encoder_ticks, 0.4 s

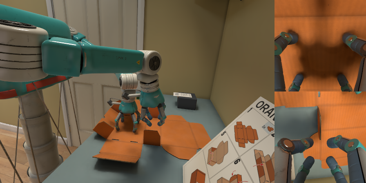R joints 76 24 -69 59 78 -71 3, 593 -73 123, 17 18 -97, 67 70 24, 34, tips 0 -24 123, 23 0 123, 0 23 123, -23 0 123. L joints 60 15 -66 71 60 -85 18, 465 45 15, 0 -1 -100, -71 70 0, 91, tips 0 53 123, 53 0 123, 0 -52 123, -53 0 123. Torso joints 493. Base. Camera 605 -529 373, -16 94 -30, 98 18 2
2909,2321,1260,2724,2939,1240,2081,34,0,-24,123,23,0,123,0,23,123,-23,0,123,2729,2224,1302,2855,2734,1080,2257,91,0,53,123,53,0,123,0,-52,123,-53,0,123,493,0,0,2048

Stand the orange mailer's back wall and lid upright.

2889,2259,1256,2623,2930,1277,2015,34,0,-24,123,24,0,123,0,24,123,-24,0,123,2725,2218,1300,2837,2737,1088,2244,93,0,53,123,53,0,124,0,-53,124,-52,0,124,493,0,0,2048
